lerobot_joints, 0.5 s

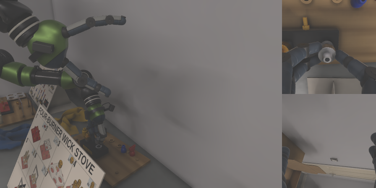R joints 5 13 127 0 -104 0, 651 -272 471, 97 -8 -24, 24 -2 97, 126, tips 0 -75 146, 12 74 147, -12 74 147. L joints -13 19 67 36 -61 119, 601 35 80, 2 -4 -100, 45 -89 4, 19, tips 0 17 145, 12 -20 146, -12 -19 146. Torso joints 826. Base. Camera 632 -699 562, 17 91 -37, 98 -19 0
{"right_j1.pos": 5.1, "right_j2.pos": 13.4, "right_j3.pos": 127.4, "right_j4.pos": -0.1, "right_j5.pos": -104.4, "right_j6.pos": -0.3, "right_grip.pos": 100, "right_thumb_x.pos": 0.0, "right_thumb_y.pos": -74.9, "right_thumb_z.pos": 145.6, "right_index_x.pos": 11.5, "right_index_y.pos": 73.7, "right_index_z.pos": 146.7, "right_middle_x.pos": -11.5, "right_middle_y.pos": 73.7, "right_middle_z.pos": 146.7, "left_j1.pos": -13.3, "left_j2.pos": 18.9, "left_j3.pos": 66.7, "left_j4.pos": 36.2, "left_j5.pos": -60.7, "left_j6.pos": 119.0, "left_grip.pos": 15, "left_thumb_x.pos": 0.0, "left_thumb_y.pos": 17.1, "left_thumb_z.pos": 145.0, "left_index_x.pos": 11.5, "left_index_y.pos": -19.7, "left_index_z.pos": 146.0, "left_middle_x.pos": -11.5, "left_middle_y.pos": -18.7, "left_middle_z.pos": 146.1, "t1.pos": 826.4, "forward.pos": 0.0, "left.pos": 0.0, "turn_left.pos": 0.0}

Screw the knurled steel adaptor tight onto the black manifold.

{"right_j1.pos": 5.1, "right_j2.pos": 13.3, "right_j3.pos": 127.4, "right_j4.pos": -0.1, "right_j5.pos": -104.4, "right_j6.pos": -0.3, "right_grip.pos": 100, "right_thumb_x.pos": 0.0, "right_thumb_y.pos": -74.8, "right_thumb_z.pos": 145.6, "right_index_x.pos": 11.5, "right_index_y.pos": 73.6, "right_index_z.pos": 146.8, "right_middle_x.pos": -11.5, "right_middle_y.pos": 73.6, "right_middle_z.pos": 146.8, "left_j1.pos": -13.4, "left_j2.pos": 19.2, "left_j3.pos": 63.7, "left_j4.pos": 37.2, "left_j5.pos": -58.7, "left_j6.pos": 116.7, "left_grip.pos": 4, "left_thumb_x.pos": 0.0, "left_thumb_y.pos": 6.5, "left_thumb_z.pos": 141.5, "left_index_x.pos": 11.5, "left_index_y.pos": -9.9, "left_index_z.pos": 142.8, "left_middle_x.pos": -11.5, "left_middle_y.pos": -10.1, "left_middle_z.pos": 143.2, "t1.pos": 826.4, "forward.pos": 0.2, "left.pos": 0.0, "turn_left.pos": 0.0}
